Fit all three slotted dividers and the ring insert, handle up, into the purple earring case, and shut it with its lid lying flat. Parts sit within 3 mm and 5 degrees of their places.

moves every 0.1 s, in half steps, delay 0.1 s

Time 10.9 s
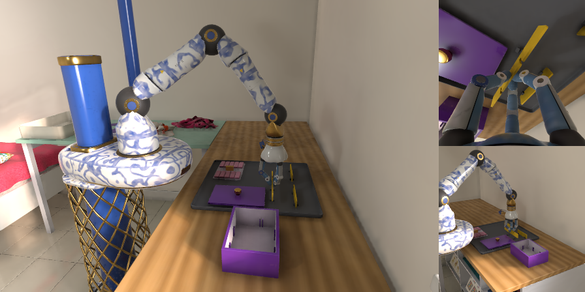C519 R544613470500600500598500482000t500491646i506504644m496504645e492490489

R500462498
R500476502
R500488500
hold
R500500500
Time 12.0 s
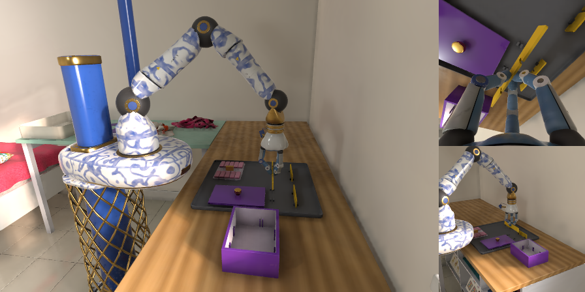C519 R543603468500600500598500482000t500491646i506504644m496504645e488485490

R475482418500490500500
R472482404500488500500
R471488400498488500500
R471494400498488500500
R471498400500488500500
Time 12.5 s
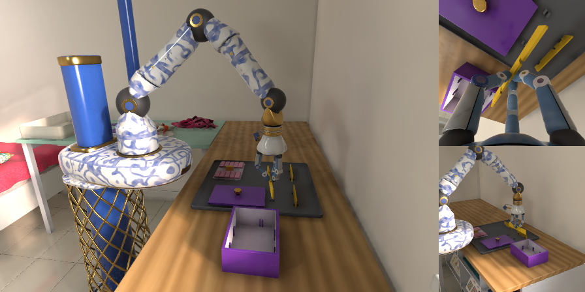C519 R536599445500600500600500492000t500491645i506504644m496504645e485481476

R471500398500490500500
R471502400500490498500e498510448
R472502404498490498500
R475506412498490500500
R475510420500492500500
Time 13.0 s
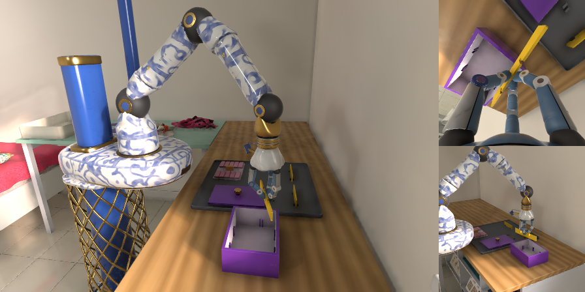C519 R527599417500600500600500502000t500491645i506504644m496504645e484483461

R481512436500494500500
R485512451498494500500
R491510469
R494506481
R497502492
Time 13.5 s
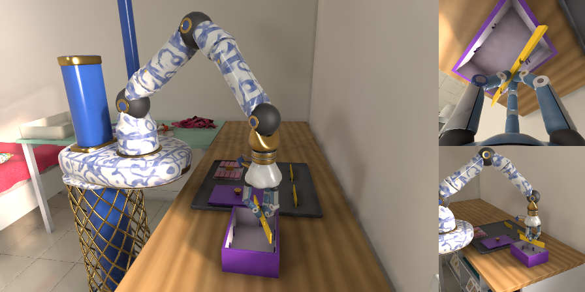C519 R522602401500600500600500508000t500491645i506504644m496504645e484487450

R500500498500500498500
hold
hold
hold
hold
R496508502500498502500
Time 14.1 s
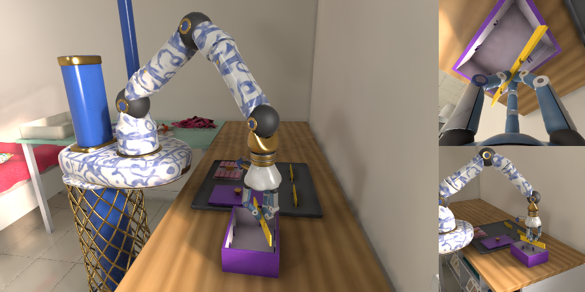C519 R522603400501600500600499508000t500491645i506504644m496504645e484487449

R494516505498498502500
R496524504
R496526502500502500500
R498524498500510500500
R500518498500518500500
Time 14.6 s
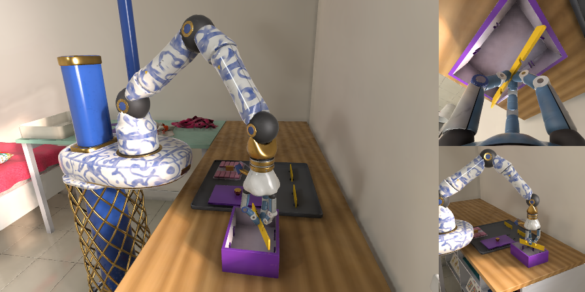C519 R521607401500600500600501509000t500491645i505504644m496504645e485489448

R500512500500524500500
R498510500500528500500
R500508500500524500500
R500506500500518500500
R500504500500514500500
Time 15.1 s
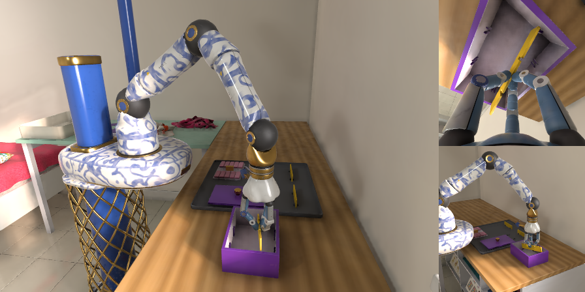C519 R521611401499600500599501487000t500491645i505504644m496504645e487492449

R500502500500508500500
hold
hold
hold
hold
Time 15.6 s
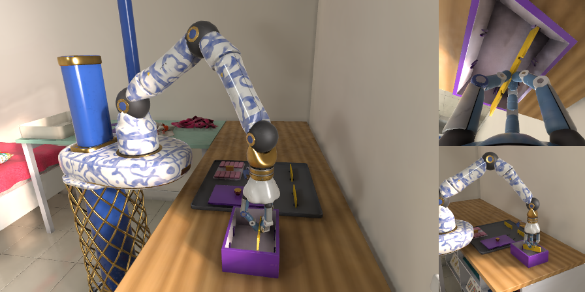C519 R521612401499600500598501480000t500491645i505504644m496504645e488493449

hold
R500498500500496500500
R500494500500490500500
R500492500500480500500
R500490500500472500500
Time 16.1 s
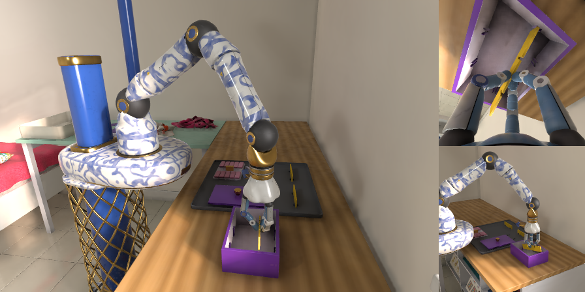C519 R521611401499600500599501486000t500491646i505504644m496504645e488492449

R498490500500470500500
R498490502500474498500
R500482500500482500500
R500474500500490500500e495488511
R500470500
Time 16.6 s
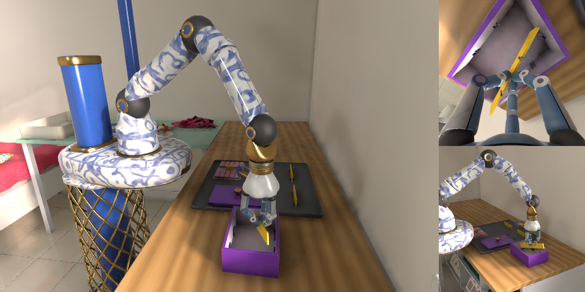C519 R521607401500600499600500509000t500491646i505504644m496504645e485490448

R500466500
R500464500
R500466500
R500472500
R498480500
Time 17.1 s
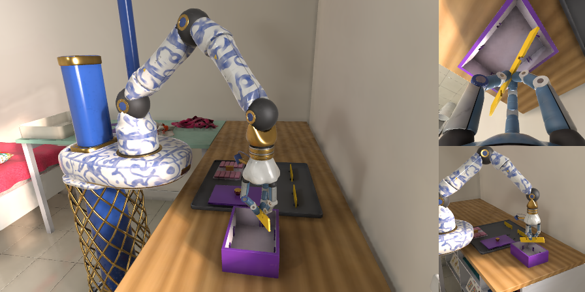C519 R521598401500600499600500510000t500491646i505504644m496504645e482485451

R500490500
hold
R500500500
hold
hold
R504492500498502500500
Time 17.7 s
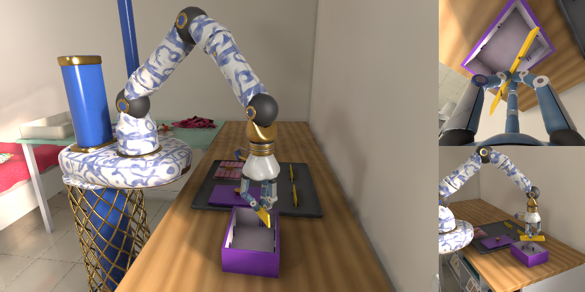C519 R521596401500600499600500510000t500491646i505504644m496504645e481484451

R510482499498504500500
R520470498496512500500
R528466495494518503500
R532478495492522503500
R532492495490526501500
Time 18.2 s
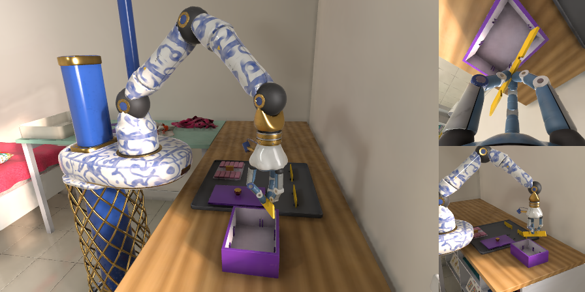C519 R526590400499600496600501499000t500491646i505504644m496504645e482483454

R528504495492524501500
R522510496494518501500
R516510496496510498500
R508508499498506498500
hold
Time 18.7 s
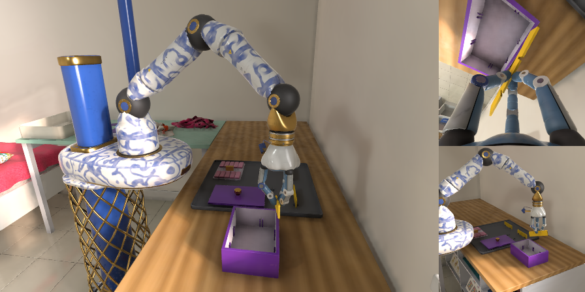C519 R532591398497599490598501482000t500491645i505504644m496504645e488488457

hold
R500500498
hold
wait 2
R500502500
R500506500
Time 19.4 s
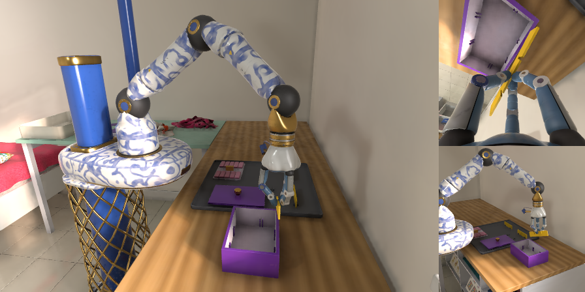C519 R532592398498599490598501481000t500491645i505504644m496504645e488488457

R500508498
R500510498
R500512498
R500512500
R502510500
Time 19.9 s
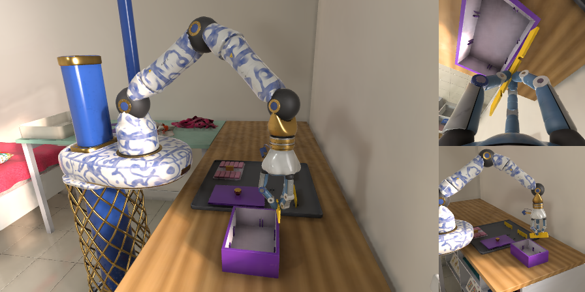C519 R532594398497599490598501481000t500491645i505504644m496504645e489490456

R500510500
R500510500
R500510502
R500510502
R500512500
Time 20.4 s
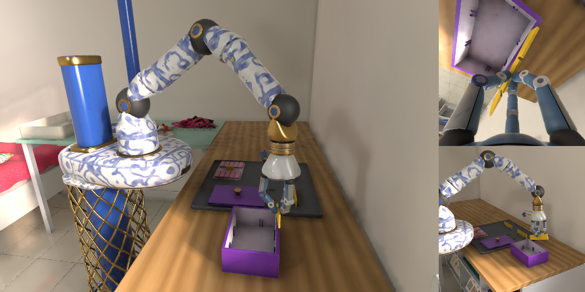C519 R533597398498599490598501481000t500491645i505504644m496504645e490491456

R500512500
R500510500
R498510500
R498512498
R500512500
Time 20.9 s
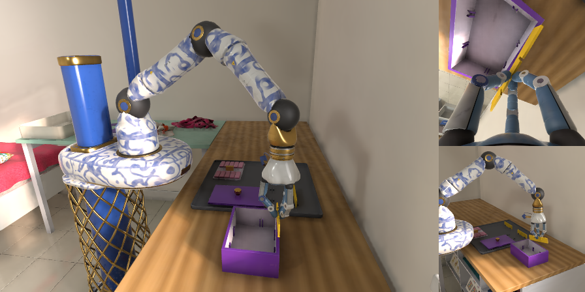C519 R532600398498600490598501481000t500491645i505504644m496504645e490492455

R500512500
R500512500
R500512500
R500512500498500500500
R500512500
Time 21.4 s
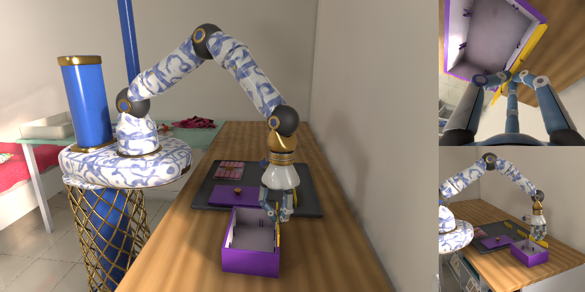C519 R532604398497600490598501481000t500491645i505504644m496504645e491494454

R500510500
R500508500
hold
hold
R500494500
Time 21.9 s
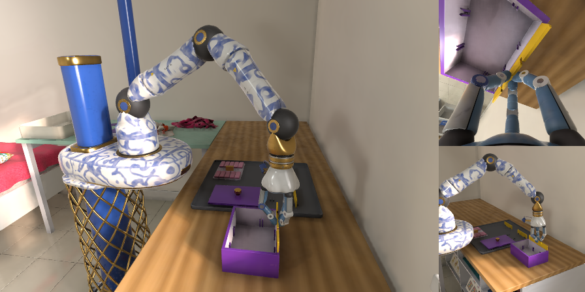C519 R533606398498599490598500481000t500491645i505504644m496504645e492495454

R500484500i469481469
R500480500
R500482500
Re503498508
hold
